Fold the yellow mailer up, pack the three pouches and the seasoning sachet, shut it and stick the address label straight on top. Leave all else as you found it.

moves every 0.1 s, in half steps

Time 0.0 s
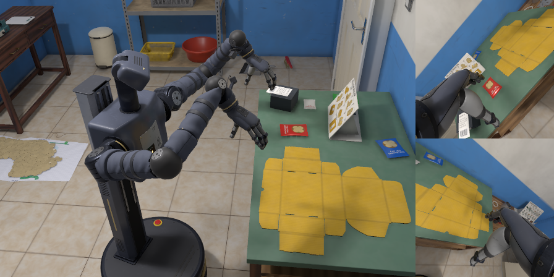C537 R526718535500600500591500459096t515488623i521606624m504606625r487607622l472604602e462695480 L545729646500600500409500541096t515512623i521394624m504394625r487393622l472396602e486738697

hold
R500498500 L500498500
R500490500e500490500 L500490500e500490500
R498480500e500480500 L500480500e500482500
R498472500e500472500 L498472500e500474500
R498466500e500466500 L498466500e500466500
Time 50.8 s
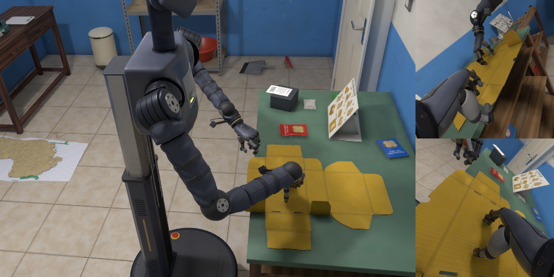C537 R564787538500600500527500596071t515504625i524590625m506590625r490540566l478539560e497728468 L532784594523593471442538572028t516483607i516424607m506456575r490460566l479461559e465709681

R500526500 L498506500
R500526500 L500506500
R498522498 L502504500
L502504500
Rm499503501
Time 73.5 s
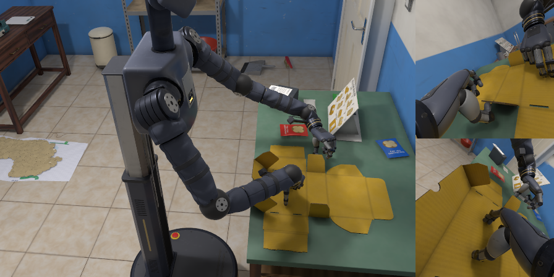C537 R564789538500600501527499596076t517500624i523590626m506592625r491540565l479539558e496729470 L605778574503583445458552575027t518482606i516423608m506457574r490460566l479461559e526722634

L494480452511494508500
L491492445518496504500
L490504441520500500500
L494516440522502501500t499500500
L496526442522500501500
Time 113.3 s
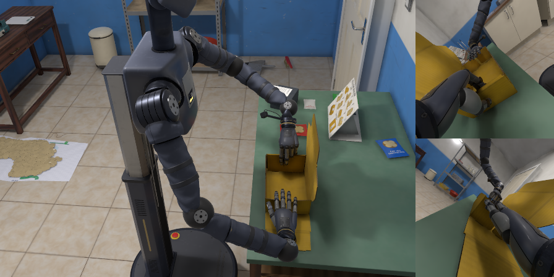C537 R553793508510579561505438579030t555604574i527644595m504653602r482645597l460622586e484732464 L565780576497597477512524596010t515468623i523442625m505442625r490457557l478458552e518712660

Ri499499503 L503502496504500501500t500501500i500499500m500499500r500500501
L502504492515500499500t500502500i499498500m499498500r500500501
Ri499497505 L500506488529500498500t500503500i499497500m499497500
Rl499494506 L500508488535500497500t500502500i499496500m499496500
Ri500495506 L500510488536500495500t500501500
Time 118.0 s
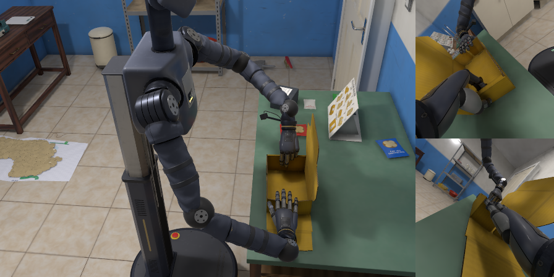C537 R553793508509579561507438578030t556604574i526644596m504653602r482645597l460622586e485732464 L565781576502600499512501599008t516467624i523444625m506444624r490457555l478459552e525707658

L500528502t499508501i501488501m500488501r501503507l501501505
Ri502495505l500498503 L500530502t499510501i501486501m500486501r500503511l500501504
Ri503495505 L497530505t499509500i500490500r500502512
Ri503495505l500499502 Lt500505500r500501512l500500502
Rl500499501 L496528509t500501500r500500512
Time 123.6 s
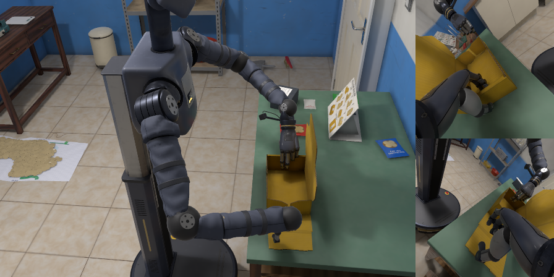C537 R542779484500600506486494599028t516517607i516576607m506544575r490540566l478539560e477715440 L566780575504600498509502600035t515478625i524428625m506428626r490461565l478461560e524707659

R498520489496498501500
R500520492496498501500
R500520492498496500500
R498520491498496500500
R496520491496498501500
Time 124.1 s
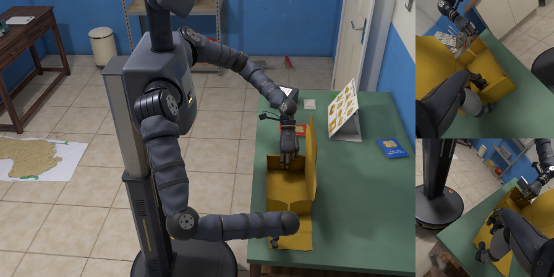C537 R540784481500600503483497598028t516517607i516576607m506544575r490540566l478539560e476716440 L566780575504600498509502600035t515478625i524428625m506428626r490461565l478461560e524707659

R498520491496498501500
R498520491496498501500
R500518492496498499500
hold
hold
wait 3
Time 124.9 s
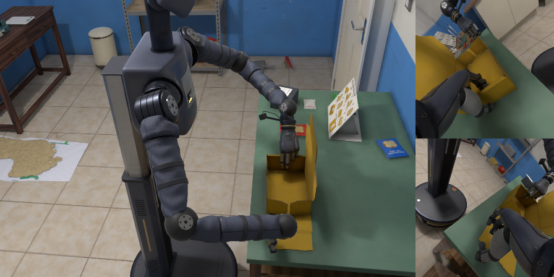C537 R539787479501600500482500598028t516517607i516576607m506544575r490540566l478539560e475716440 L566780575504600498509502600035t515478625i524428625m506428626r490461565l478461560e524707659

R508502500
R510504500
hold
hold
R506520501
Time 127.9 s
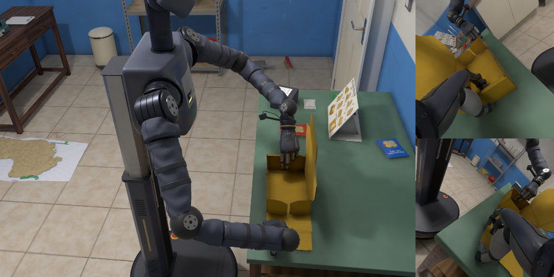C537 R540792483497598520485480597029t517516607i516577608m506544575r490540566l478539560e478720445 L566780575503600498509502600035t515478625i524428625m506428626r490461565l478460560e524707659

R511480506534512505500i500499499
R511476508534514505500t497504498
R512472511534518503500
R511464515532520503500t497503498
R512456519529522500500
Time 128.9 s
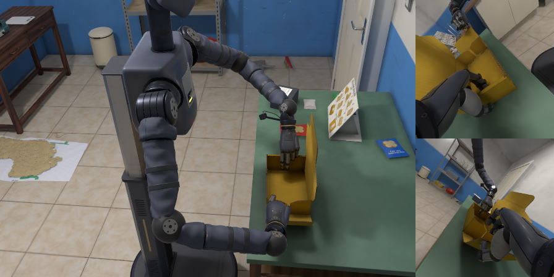C537 R544767494512581557516442580025t514520605i516576608m506544575r490540566l478539560e464721443 L566780575503600498509502600035t515478625i524428625m506428626r489461565l478461560e524707659

R516454579496514501500t501499500
R521468586491508502500t501498500 Lr501497511
R526480591489502504500t502498501
R529494594485500505500
R529506588485500505500
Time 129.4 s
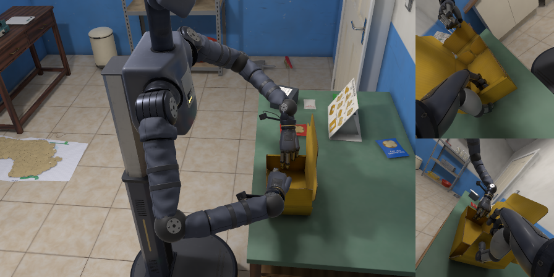C537 R548758517513587548523451584029t517516607i516576608m506545576r490540566l478539560e468722444 L566780575503600498509502600035t515478625i524428625m506428626r491460565l478460560e525707659

R523516568487502503500
R516516540491502502500
R504506489500500502500m500499499e498492489
R494498442506500499500
R486502411509504498500m500499500
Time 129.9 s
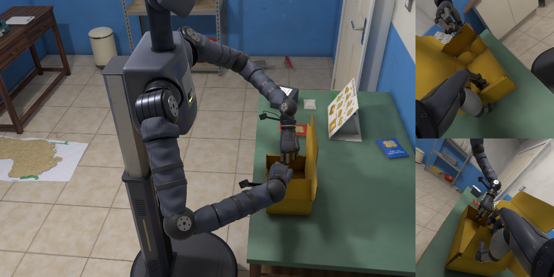C537 R550759521512589543524455586028t516517607i516576608m506543574r490540566l478539560e472721444 L566780575503600498509502600035t515478625i524428625m506428626r491460565l478460560e525707659

R484510403511508498500
R485522405508510500500
R490530410504512499500
R496524420502518500500 Lr498498511
R500510433500522502500m500500501
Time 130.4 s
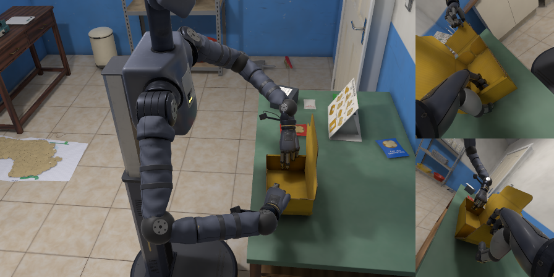C537 R546763498519586547533450580028t516517607i516576608m506543574r490540566l478539560e458717439 L566780575503600498509502600035t515478625i524428625m506428626r491460565l478460560e525707659

R504484450495522503500
R508466469493520503500m500501500e478456469
R509476486495514503500
R507494495
R506502499
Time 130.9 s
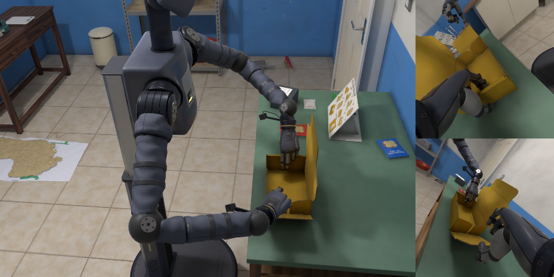C537 R546758490524588540545453576028t516517607i516576608m506544574r490540566l478539560e453710433 L566780575503600498509502600035t515478625i524428625m506428626r490460565l478461560e525707659

hold
hold
Rt501499504i500503506m500500505 Lr500498511
Rt503491512i501512514m499502521
Rt500481516i503522516m499523542
Rt497475511i505523509m500555543
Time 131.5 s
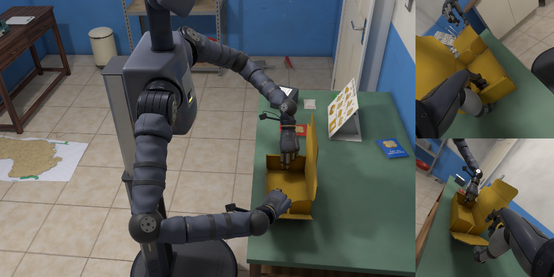C537 R546758490524588540545453576058t517503622i518597624m505555610r490540566l478539560e453710433 L566780575503600498509502600035t515478625i524428625m506428626r490460565l478461560e525707659

Rt499482504i505511503m501552526
Rt499490499i505505499m501536507
Rm501516500
Rt499498500
hold
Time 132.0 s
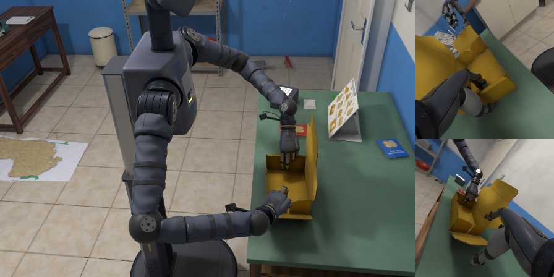C537 R546758490524588540545453576096t515488623i523602626m506605625r490540566l478539560e453710433 L566780575503600498509502600035t515478625i524428625m506428626r490460565l478461560e525707659

hold
hold
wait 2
R510502484500502500500t500510502i500497500m500494500
R513500466500506500500t500516502i500491500m500488500
R517500459500506502500t500515501m500488500
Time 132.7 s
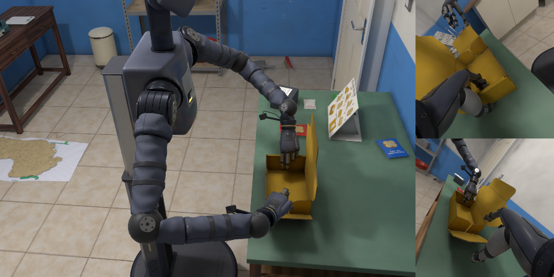C537 R547757486525588540546453575086t515497625i523596627m506599625r490540566l478539560e452709433 L566780575503600498509502600035t515478625i524428625m506428626r490460565l478461560e525707659

R517502459500506502500t500510499i501495498m500488500
R516500461500508500500t500501499i501493499m500495500 Lr499499511
R514502460500508500500t500503500i500497500m500495500
R516504461500508500500i500496500m500496500
R516506462500508502500t500510500l501500499 Lr500498511
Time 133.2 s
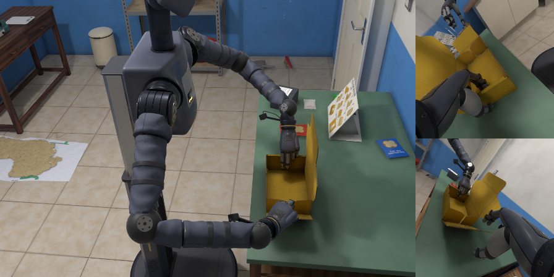C537 R550757475528588538551452572065t515507625i524587626m506587625r490540566l478539560e451709433 L566780575503600498509502600035t515478625i524428625m506428626r490461565l478461560e525707659

R516514464500506502500t500501500l501500500
R515524468500504500500t500509499i500495500m500495499l500500499
R512534482t500497500i500499500m500499500l500500501e507514508
R508540493m500501500
R507542504i500502500
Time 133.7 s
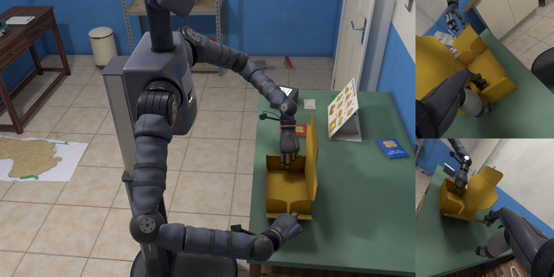C537 R552764469529588538554452570059t515511624i524584625m506584625r490540566l479539560e453712435 L566780575503600498509502600035t515478625i524428625m506428626r490461565l478461560e525707659

R508542512
R508536522
R508530530
R510518541500496502500 Lr500497511
R514502550500490502500
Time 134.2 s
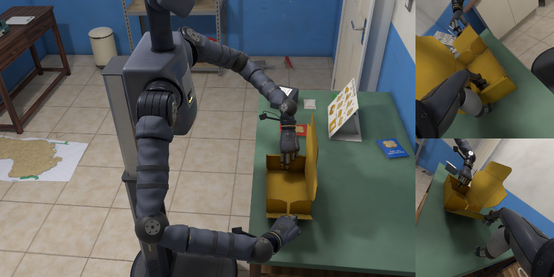C537 R553772476528588538553453570061t515509624i524585625m506585625r490540566l479539560e455717439 L566780575503600498509502600035t515478625i524428625m506428626r490461565l478461560e525707659

R516484552498488502500
R514470550498490502500e517488489
R513464548500492502500e517486487
R513466548500492502500
R516474552500490502500
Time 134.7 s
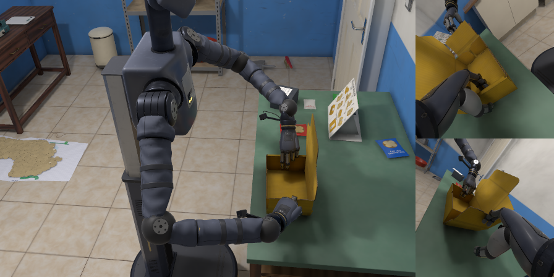C537 R555764489524589539547454576061t515509624i524585625m506585625r490540566l479539560e460716437 L566780575503600498509502600035t515478625i524428625m506428626r491461565l478461560e525707659

R517482557498488502500
R516488559498488500500
R516490561500488500500i500501500
R516494559500486502500 Lr499497510
R519498557497482504500
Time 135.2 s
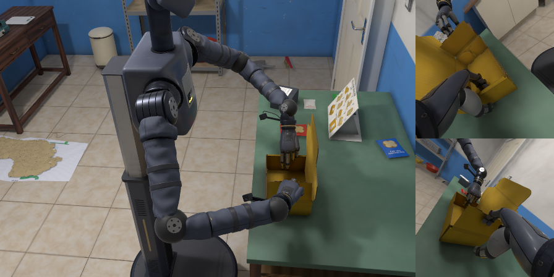C537 R558760505519590540537456581061t515509624i524585625m506585625r490540566l479539560e469718441 L566780575503600498509502600035t515478625i524428625m506428626r491461565l478461560e525707659

R520508551495476503500
R521518547493470503500 Lr499497511
R519532545491470502500i500502500
R514542542489474504500i500503500
R503552535487482503500
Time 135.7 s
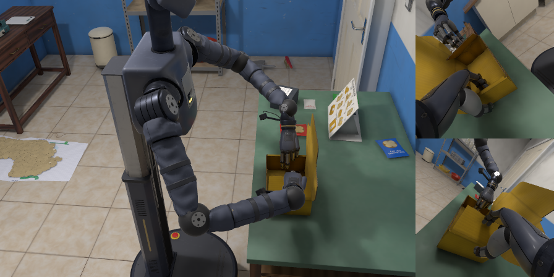C537 R561765518507593537517462591061t515509624i523584625m506585625r490540566l479539560e485722450 L566780575503600498509502600035t515478625i524428625m506428626r490460565l478461560e525707659

R495552525485490503500i501503500
R495536513i501501500
Ri500499500
hold
R504504499
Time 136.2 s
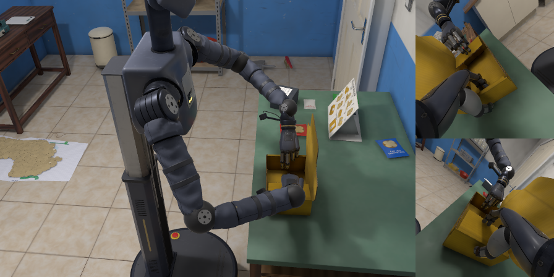C537 R559772521504595531513468594062t515509624i524586625m506586625r490540566l479539560e487724452 L566780575503600498509502600035t515478625i524428625m506428626r490460565l478460560e525707659

R506504499t500504500i500496500m500496500
R517508495502500500500t500505500i500495500m500495500e510496502
R528512494504500499500i500495500
R524512495500500500500t500499500i500495500m500495500 Lr499498511
R513512497491500502500i500495500m500495500
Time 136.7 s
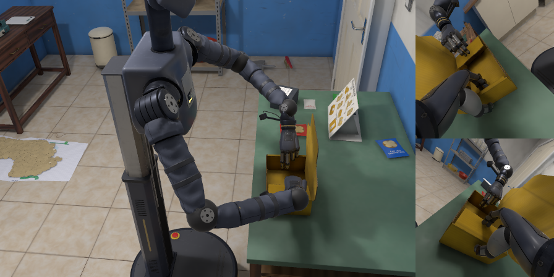C537 R562774520505594533513467594054t516512625i524580625m506582625r490540566l479539560e489723454 L566780575503600498509502600035t515478625i524428625m506428626r490460565l478460560e525707659

R509514498487500503500i500495500m500495500
R506516499485500503500i500495500m500495500
R504518499485500503500t500507500i500497500m500498500l500500499
R505520497485500503500t500508499r500501499l500501498
R505518495485500503500r500501498
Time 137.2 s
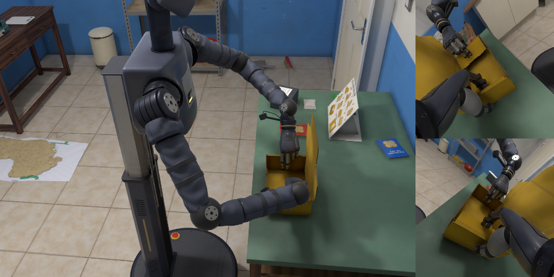C537 R562777519503598520513479597046t515515624i524575626m506578625r490540565l478539559e492722454 L566780575503600498509502600035t515478625i524428625m506428626r489460565l478461560e525707659

R505516497485500503500t500507499i499495499m500495499l501501498 Lr500498512
R503514496483500503500t500505500i499494499r500500498
R505512497483500503500t500504500
R505510497481500504500t500504500i500495500m500496500
R505508497481500504500i500495500m500496500
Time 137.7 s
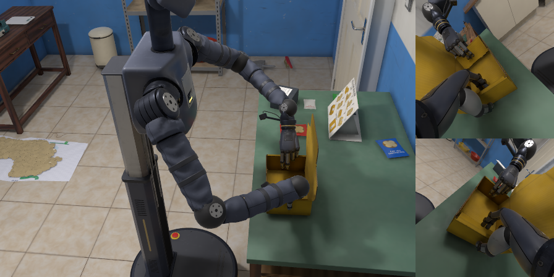C537 R562779518501600505513495599036t515522624i523572625m506574625r490541563l479540557e495720454 L566780575503600498509502600035t515478625i524428625m506428626r490461565l478461560e525707659

R505506495483500503500t500503500i500495500m500496500 Lr500498511
R505504495485500501500t500503499i500494499m500496499
R504504493487500503500t500503499i500494499m500495499 L497530505
R503506495485500503500t500503500i500494499l500500499 L497528505
R494512501481496502500 L497526505
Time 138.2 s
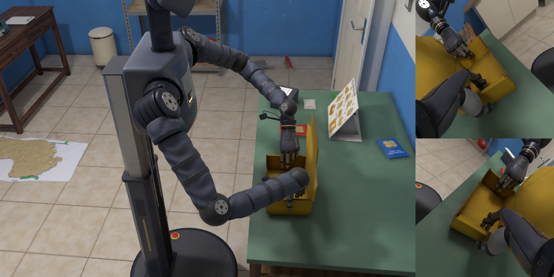C537 R562780517499600491513509599028t516526623i524569625m507570624r490540563l479540557e498719455 L566780575503600498509502600035t515478625i524428625m506428626r490461566l478460560e525707659

R484516507479494504500i499495499 L497524505
R488518508473494504500t500502500i499495499m500497500
R497514505466498505500
R503512505466500505500t500503500i500497500m500498500 Lr500497509
R504512501471500504500
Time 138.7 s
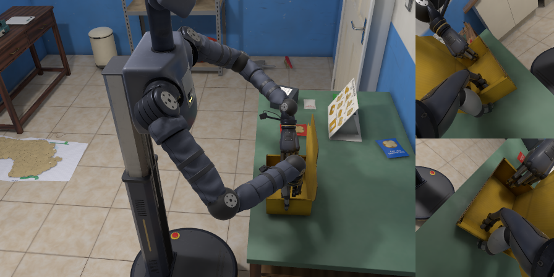C537 R559782518497594465510535593026t516525624i523565624m507567624r490540563l479540556e504718460 L566780576503600498509501600035t515478625i524428625m506428626r491461567l478460560e525707659

Rt500507498
R501510494492500500500t500510498i500497500m499497500 Lr499498508
R501510494t500512498i500496500r500501499
Rt500512497i500494499m499495499l500500499 Lr499498507
R502510492502500502500
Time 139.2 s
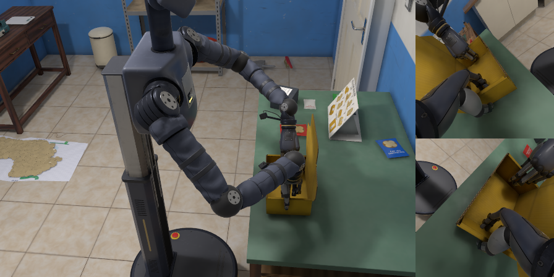C537 R559782518497592460510540591027t515525624i523566625m506568625r490541562l479540556e506718462 L566780576503600498509501600035t515478625i524428625m506428626r490460567l478460560e525707659

R502508490508500502500t501513497i499493498m500493498r500500499
R500506488514498501500
R501504486520498500500t501512497i499492498m500492498r500500499l500500499 Lr499499507
R501502484525500499500
R501498484529500498500t501512497i499489497m500491497r500500499
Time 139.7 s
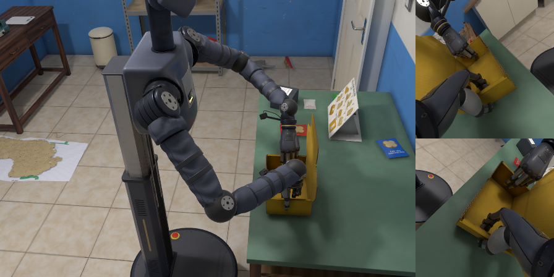C537 R559782517497597477510524597021t516531622i523566625m506567625r490541561l478540555e500718457 L566780575502600498509502600035t515478625i524428625m506428626r490460566l478460560e525707659

R500496488531500496500t501512497i499487496m499489496
R502496488533500497500t501513497i499487497r500500499l501501499 Lr500499506
R502496488535500497500t502515496i498487497m499491497
R502496488537502498500t502517495i498487496m500491497
R504494489537502498500t502518494i498485495m500490497r500500499l500500499
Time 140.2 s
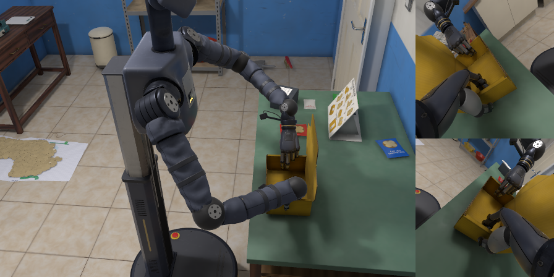C537 R559781516501600507510493599015t515532623i523562625m506562624r490542559l479541554e492720452 L566780575502600498510501600035t515478625i524428625m506428626r490460566l478461560e525707659

R504494489535502497500t502520493i498485495m500489496
R504496491525502497500t503521492i498484494m500488495e485504495 Lr500500506
Rt503523491i497484494
Rt503524491i497483494m499487494r500500499 Lr501500506
R505500497 L496524507
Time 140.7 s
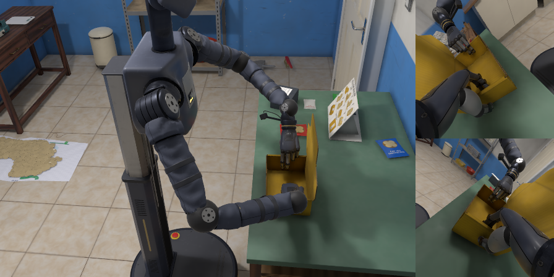C537 R559780516503597524509476597013t516533623i523561626m507561625r490542559l479541553e489721451 L566780575502600498510501600035t515478625i524428625m506428626r490460565l478461560e525707659

Rt503525489i498482493m499486493r500500498l500501499 Lr500500507
Rt503526489i497481493m499485493 L496524507503500505500
Rt504527488i497481492
hold
Rt504529487i497480491m499484492r499501499l500500499
